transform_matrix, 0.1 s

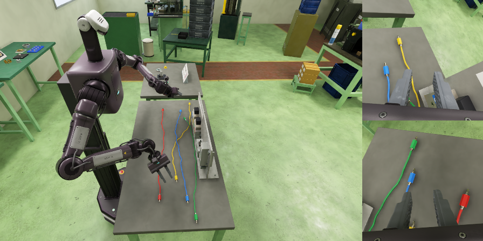R 399 -375 149, 46 -45 -77, -86 -43 -27, 30. L 483 289 247, 59 53 -61, 81 -45 38, 30. Base. Camera 428 -965 1060, 5 76 -65, 100 -5 2
right matrix: 0.204 -0.864 0.460 0.399 -0.786 -0.425 -0.449 -0.375 0.584 -0.270 -0.766 0.149; gripper: 0.030
left matrix: 0.069 0.806 0.588 0.483 0.714 -0.452 0.535 0.289 0.696 0.383 -0.607 0.247; gripper: 0.030
base: 0.000 0.000 0.000

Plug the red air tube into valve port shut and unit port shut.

right matrix: 0.161 -0.921 0.355 0.386 -0.818 -0.326 -0.473 -0.378 0.552 -0.214 -0.806 0.132
left matrix: 0.062 0.891 0.450 0.456 0.770 -0.330 0.546 0.315 0.636 0.313 -0.706 0.194
